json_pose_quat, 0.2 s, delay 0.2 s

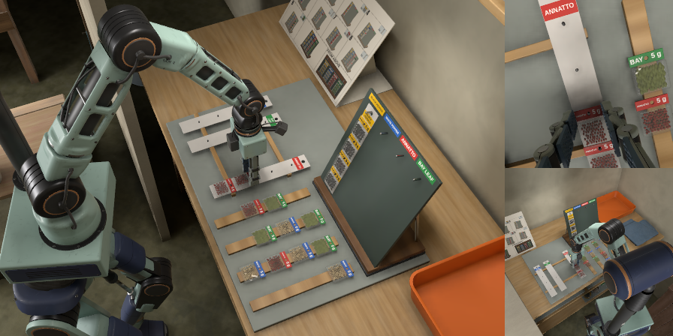R 438 192 56, 0 1 -100, 29 -96 -1, 36. Base. Camera 416 -723 1303, 2 60 -80, 100 -7 -3
{"arm": {"position": [0.438, 0.192, 0.056], "rotation": [0.003, -0.989, -0.149, -0.002], "gripper": 0.036}, "base": [0.000, 0.000, 0.000]}

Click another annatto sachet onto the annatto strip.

{"arm": {"position": [0.439, 0.192, 0.040], "rotation": [0.003, -0.989, -0.149, -0.003], "gripper": 0.031}}
